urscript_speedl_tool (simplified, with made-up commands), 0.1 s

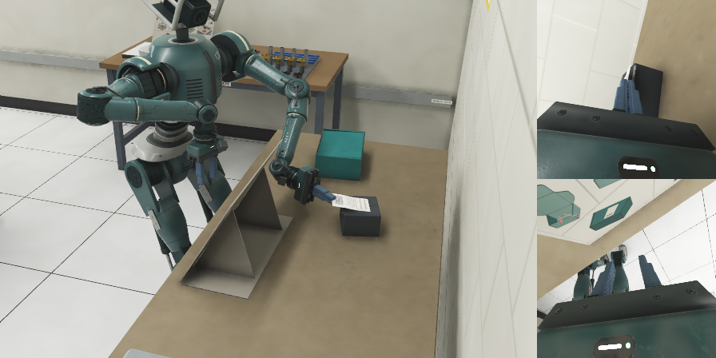R -174 804 1553, 0 100 0, -60 0 -80, 42. L 198 865 1539, 72 11 -68, -14 99 1, 0. Base. Camera 1757, 1 46 89, 100 -1 0

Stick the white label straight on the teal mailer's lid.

right: speedl(in_tool([0.000, 0.000, 0.000, 0.00, 0.00, 0.00]), a=5)
right: rq_move(172)
left: speedl(in_tool([0.014, -0.138, -0.066, -0.04, -0.01, -0.05]), a=5)
left: rq_move(255)
set_base([0.000, 0.000, 0.00])
